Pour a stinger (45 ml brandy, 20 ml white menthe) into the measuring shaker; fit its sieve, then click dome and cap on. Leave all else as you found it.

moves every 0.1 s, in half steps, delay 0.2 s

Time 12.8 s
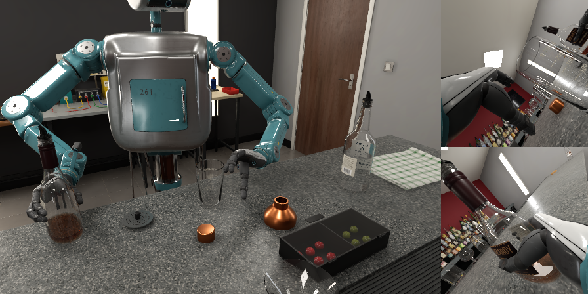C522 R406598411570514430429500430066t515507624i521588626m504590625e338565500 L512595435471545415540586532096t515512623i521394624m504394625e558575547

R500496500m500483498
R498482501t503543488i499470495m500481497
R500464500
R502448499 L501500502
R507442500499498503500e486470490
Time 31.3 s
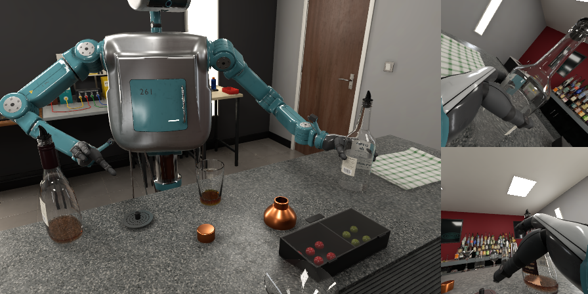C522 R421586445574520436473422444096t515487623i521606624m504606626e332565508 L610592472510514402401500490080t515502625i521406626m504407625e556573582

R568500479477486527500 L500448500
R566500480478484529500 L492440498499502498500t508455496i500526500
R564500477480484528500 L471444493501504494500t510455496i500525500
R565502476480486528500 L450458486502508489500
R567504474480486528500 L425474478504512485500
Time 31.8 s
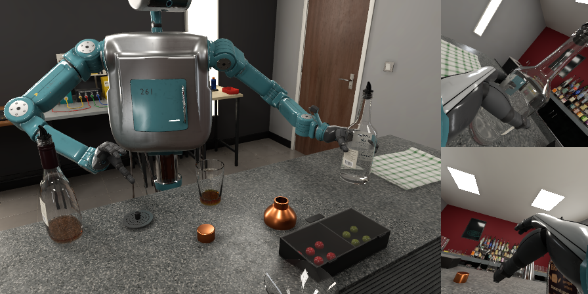C522 R440586440576527442502409459096t515487623i521606624m504606626e342566498 L608582471509514401400501491079t511501625i520408626m503407625e561565584

R565504476481486529500e544486458 L406484474505516482500
R564504474481486529500e546480457 L395486472505518482500
R563504472481486529500 L393488473504518481500
R566504473481486529500 L395488472506518479500
R566506473481484529500 L395488472507520481500
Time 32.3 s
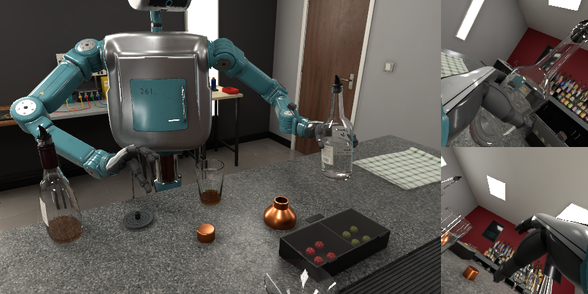C522 R457588433575536445528407477096t515487623i521606624m504606626e352564489 L586578465500517401401515503079t513501625i520408626m503408625e561565584

R566508473480484528500 L393488470505518482500
R566512473480486528500 L395490472504516481500
R564516474482488527500 L400490473506514479500
R559520477483488526500 L408490475506512479500
R544524483487492521500 L427492481506510477500
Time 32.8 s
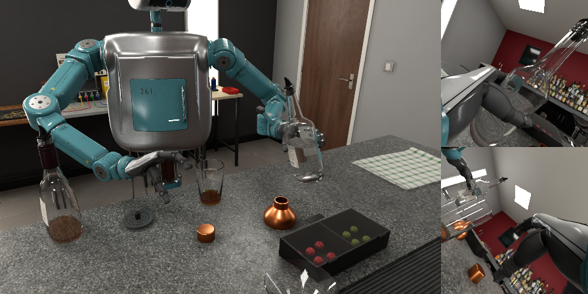C522 R476591425571547448555416500096t515487623i521606624m504606626e371557478 L555577457488523403408533519079t514502625i520408626m503408625e560571576

R528524488492494513500 L446494488506508472500
R512516497 L468500495507506467500
L484502498506504465500
L497504499504502463500
R498500501 L501504502503500462500
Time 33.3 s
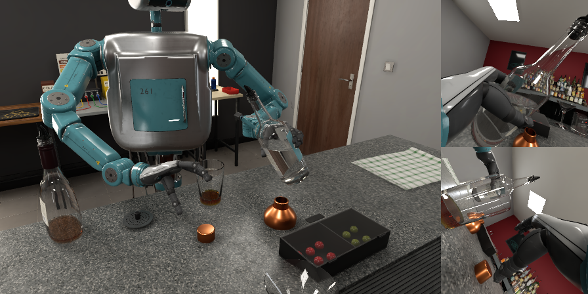C522 R483596422569550448563423509096t515487623i521606624m504606626e382555476 L543577453490531405420554526079t516502625i520408626m503409625e559574570

L504508502505500461500
L502508503506500462500
L501508502504500463500
L499508503504500463500
L499510503504500463500t501454496m501515498
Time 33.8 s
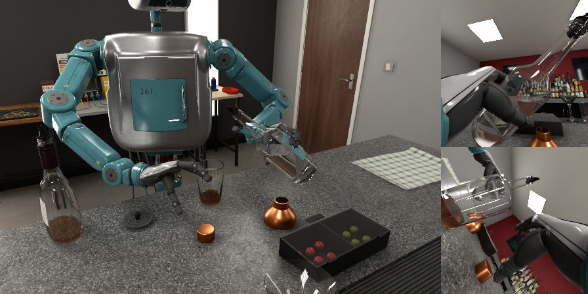C522 R483596422569551448563423509096t515487623i521606624m504606626e381555476 L544580453501536407442577528079t518503625i520409626m503410626e560572569

L499510503506500465500
L499508503504500473500t499453496m501514498
L499504503503500479500
hold
L498496501t498453496
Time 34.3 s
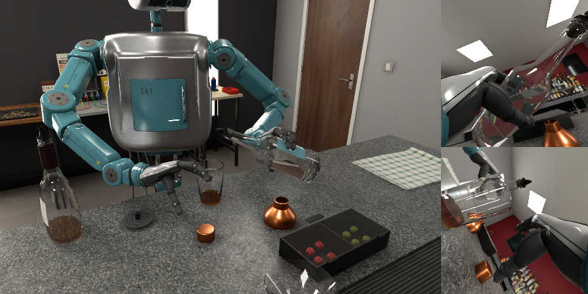C522 R483596422569551448563423509096t515487623i521606624m504606626e381555476 L545584453511537408464588531079t518503625i520409626m504410626e561571569

hold
hold
hold
hold
L498494504
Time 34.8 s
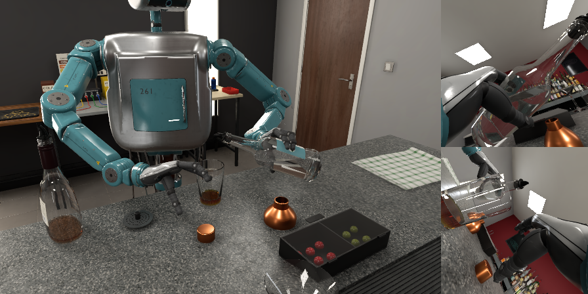C522 R483596422569551448563423509096t515487623i521606624m504606626e381555476 L545584453511537408465589531079t517503625i520409626m504410626e561571568

R498500501 Lt498453496
hold
hold
L501498502501500490500
L502502503501498480500
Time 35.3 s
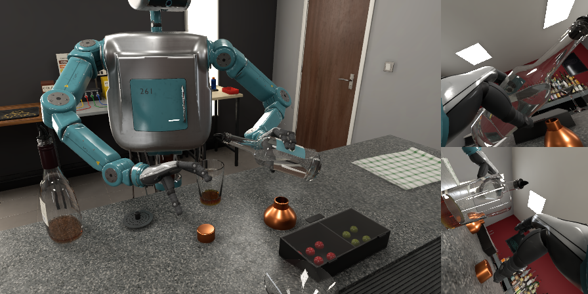C522 R483596422569551448563423509096t515487623i521606624m504606626e381555476 L544584453511537408465588531079t515503625i520409626m504410626e561571569

L504504502501496473500
L507502503502496470500
L506492501502498470500
L501482502503500469500
L497466502503500469500
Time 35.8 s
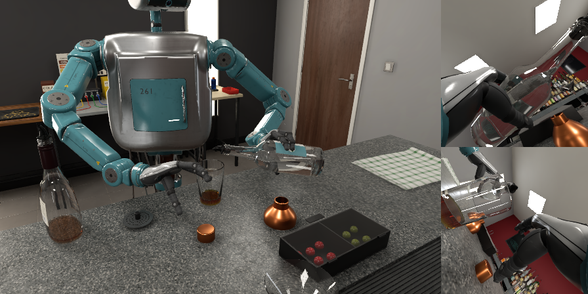C522 R483596422569551448563423509096t515487623i521606624m504606626e381555476 L546585454520534408482593531079t515503624i520409626m504410626e561571568

L497456502503500469500
L496456501504500473500
L494464502503500479500
L497476502502500489500
hold
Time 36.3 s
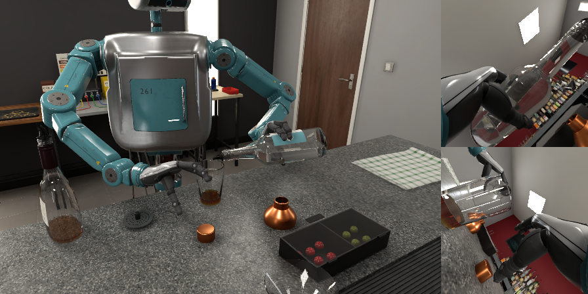C522 R483596422569550448563423509096t515487623i521606624m504606626e381555476 L546576453529530409508594533079t514503624i521410626m504410626e566565568

hold
hold
hold
hold
hold
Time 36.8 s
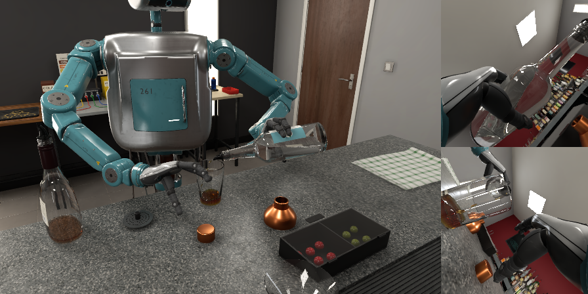C522 R483596422569551448563423509096t515487623i521606624m504606626e381555476 L546575453529530409509594534079t514503624i521410626m504409626e567564568

hold
hold
hold
hold
hold
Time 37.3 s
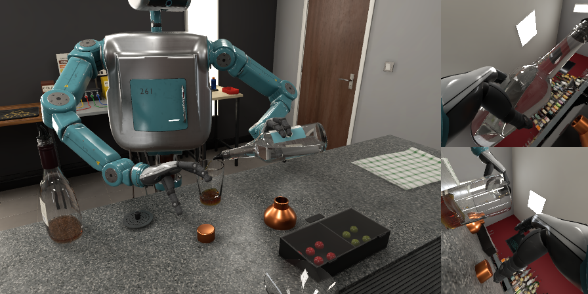C522 R483596422569551448563423509096t515487623i521606624m504606626e381555476 L546575453529530409509594534079t514503624i521410626m504409626e567564568

Lt502453496i500523499
hold
hold
hold
hold
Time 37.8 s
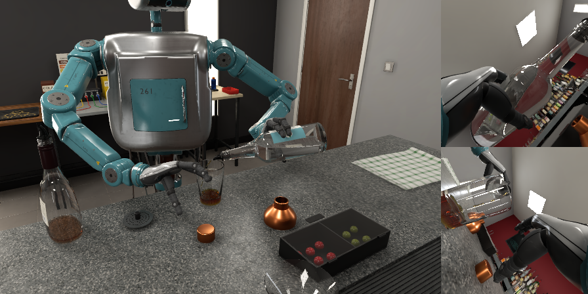C522 R483596422569551448563423509096t515487623i521606624m504606626e381555476 L546575453529530409509594534079t514503624i522410626m505410626e567564568

hold
hold
hold
Lt503453496
hold
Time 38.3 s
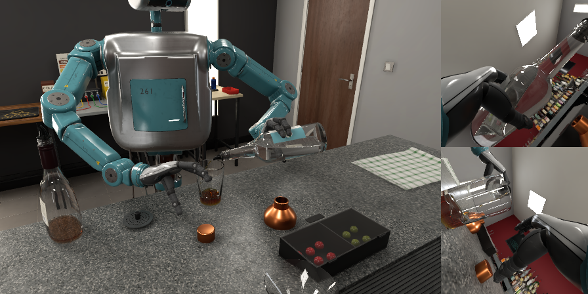C522 R483596422569551448563423509096t515487623i521606624m504606626e381555476 L546575453529530409509594534079t514503624i522410626m505410626e567564568

hold
hold
hold
hold
hold
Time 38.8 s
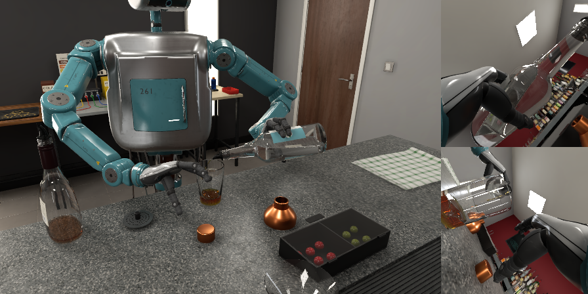C522 R483596422569551448563423509096t515487623i521606624m504606626e381555476 L546575453529530409509594534079t516504624i522410626m505410626e567564568

hold
hold
hold
hold
hold
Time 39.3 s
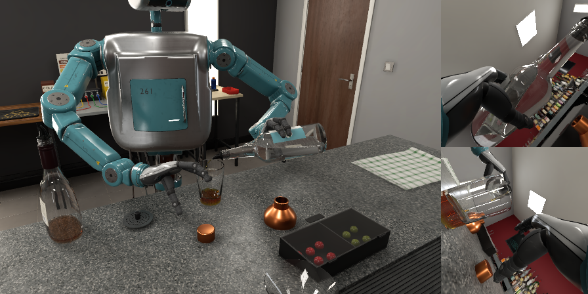C522 R483596422569551448563423509096t515487623i521606624m504606626e381555476 L546575453529530409509594534079t516504624i522410626m505410626e567564568

hold
hold
hold
hold
hold
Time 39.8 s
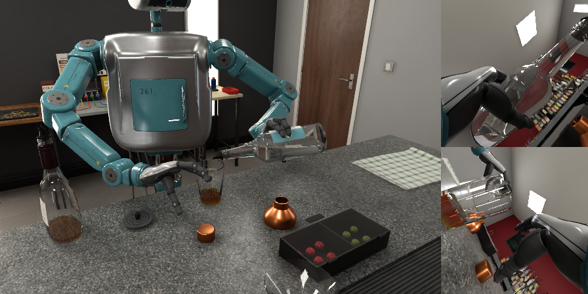C522 R483596422569551448563423509096t515487623i521606624m504606626e381555476 L546575453529530409509594534079t516504624i522410626m505410626e567564568

hold
hold
Lt503453496i498522499
hold
hold
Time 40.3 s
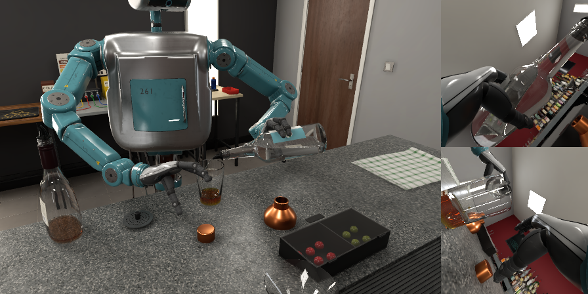C522 R483596422569551448563423509096t515487623i521606624m504606626e381555476 L546575453529530409509594534079t516504624i522410626m505410626e567564568

L499508503500500507500
L504528502498500518500
L504542502496500527500
L504540502496500529500
L499530503498500530500
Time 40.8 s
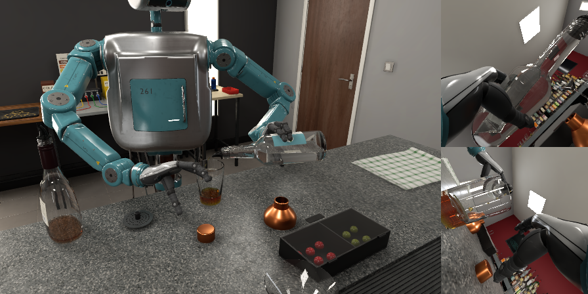C522 R483596422569551448563423509096t515487623i521606624m504606626e381555476 L546580454527531409501595533079t517504624i520410626m504410626e565566568

L497512502497500528500t499453496
L491494501497500528500
L488480501497500528500e497506499
Re499494496 L488480501499500520500t497453496i501522500e499500498
L494486502e499500498
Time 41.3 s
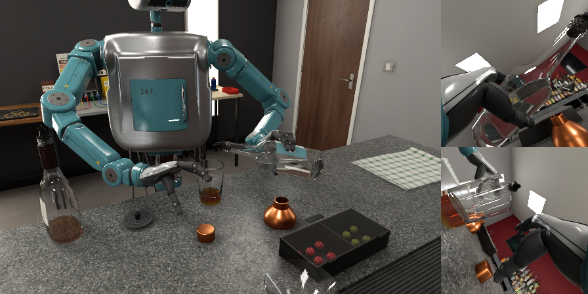C522 R483596422569551448563423509096t515487623i521606624m504606626e381555476 L546585453517535408474592530078t518504624i520410626m504410626e560572569

Le502496499
L498496504
Rt500501501i500499501
R494498502504500502500t500506502i500489502m500494500 L498494501501500502500
R487496499509502506500t500511501i500484501m500489499 L498492501500500507500
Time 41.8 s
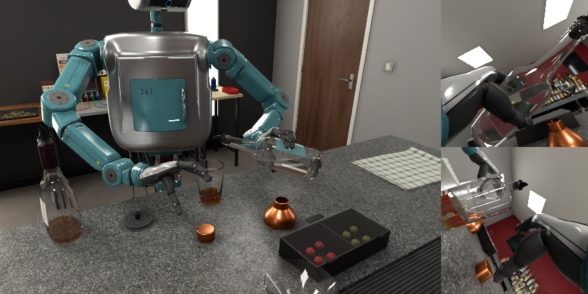C522 R483596422569551448563423509096t515487623i521606624m504606626e382555475 L544584453515535408468590529079t516503624i520410626m504410626e560573568

R479492494518504512500t500515501m500489500 L499486503498502516500
R472490494524504518500t500512500i500490500m500489500 L498484504497502524500
R467486493528504520500t500510500i500489500m500488500 L499482503498502530500
R462488494532504522500t500512500i500488500m500488500 L498484501498502533500
R461490495532506522500t500512500i500489500m500488500 L498482501498502533500
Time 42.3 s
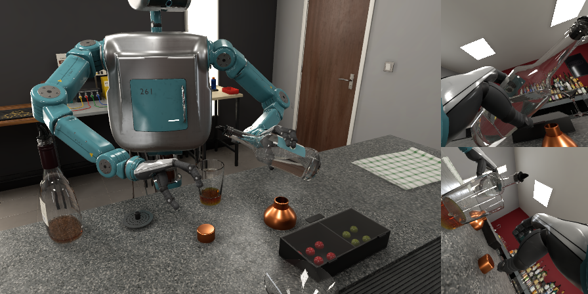C522 R478595421560566456572431494068t515505625i521586626m504590625e375548473 L544581453507536407452583529079t515503624i520410626m504410626e560573569

R460490498530508523500t500510500i500488500m500488500 L498482504496500534500
R458492502528510524500t500510500i500490500m500488500 L498482504496500534500
R456494503528512527500t500509500i500494500m500489500e471480503 L497484502496500534500
R454498507525512527500t500508500i500497500m500495500e470494506 L496486501497502531500
R452498508525514527500t500504500m500497500 L496486501497500531500
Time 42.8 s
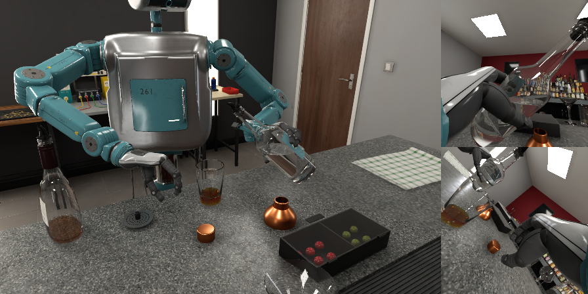C522 R466594421540588473583453471034t515521625i521569625m504571625e367537472 L543578453495533406428564527079t513503624i520410626m504409626e559574570

R453496509522518526500t500500499i500498500 L505488504496498534500
R457494512522520526500t500507498i500495499m500496499 L518488509495498532500
R457498512521522524500t500501500i501500500m500499500 L539492515494496528500
R460500512521524524500i500501500 L557498520497494524500t505454496
R465510512517522522500t500498501 L576500524496492519500
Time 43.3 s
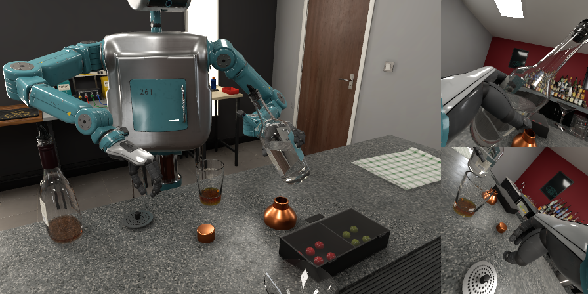C522 R454594424518598487585478452024t515527624i521565625m504567625e363534472 L545576454487527405413542524079t512503624i520409626m504409625e558575571

R471520510514518517500 L591502528495488518500
R479532509511512512500i500501500 L600502532495484518500
R487540506506508508500 L603502532497482517500t507454496m500516498
R493532504 L602500530496482515500
R497516502501500502500 L602500530494482516500
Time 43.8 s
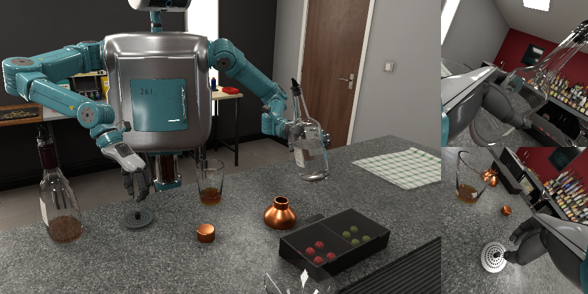C522 R446599427501600499578499437027t515526624i521568625m504567625e363531472 L568577461491521403404525514079t511502624i520409626m504409625e560568580

L602500530495480518500
L602500530495480518500
L597502529497482517500
L591508528496484515500t508454496
L569514521496488512500
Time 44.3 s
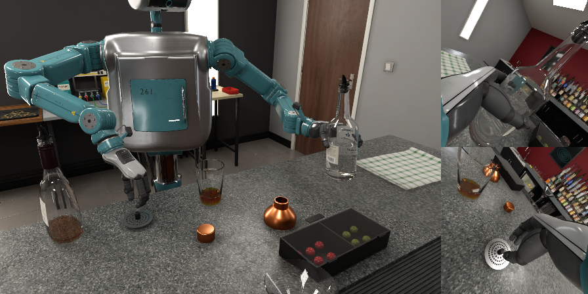C522 R446602427500600500577500436027t515526625i521568625m504567625e364533472 L596579468504516401400509497079t512502624i520409626m503409625e560565584

L541522514
L516528506499496503500
L504534502
L498532501
L497528502t508456497m501515499
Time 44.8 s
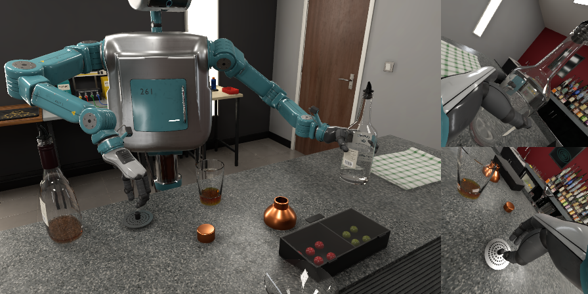C522 R446602427500600500577500436027t515526625i521568625m504567625e364533472 L610586472510514401401501490079t513502624i520409626m503409625e558569583

L498518501501500502500t504479502i500511501m500507500
L498510501t500501500i500500501m500500501
Li500499500m500499500
L496502501t500501500i500499500m500498500
Lt500501500m500498499
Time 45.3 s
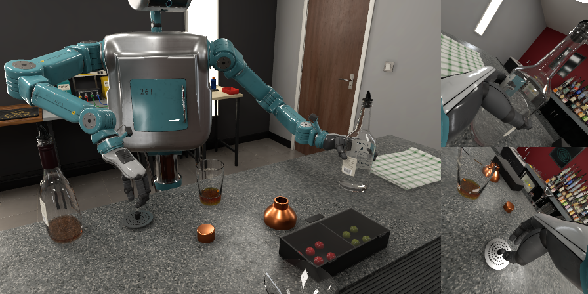C522 R446602427500600500577500436027t515526625i521568625m504567625e364533472 L610591472510514401401500489083t513504624i520406626m503407626e556573582

Lt500502501i500499501m500497500
Lt501507499i501492500m500488500
Lt503507498i502491498m501489500
Lt504505499i502493498
Lt502503499i502495498
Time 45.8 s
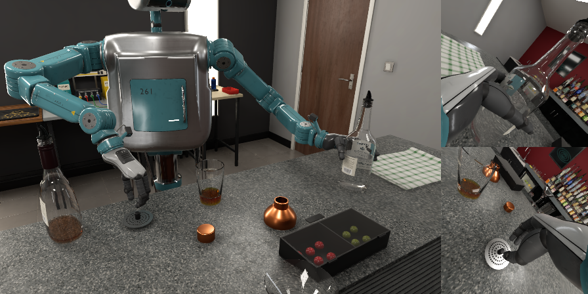C522 R446602427500600500577500436027t515526625i521568625m504567625e364533472 L610591472510514401401500490096t513511623i520396624m503396626e556572582

Lt501500500i500499500
R501498497 L502504499t499499501i500501501
hold
R502500499 L500504500i500502501
Li499502501
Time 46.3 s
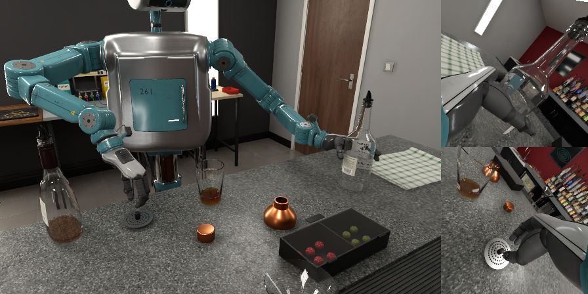C522 R446602427500600500577500436027t515526625i521568625m504567625e364533472 L610592472510514402401500490096t515513623i522392623m504394625e556573581

Li499502501
R500502500 L499500503
R500512500 L497496517
R500524500 L494492535i499502501
R499536503 L492486560
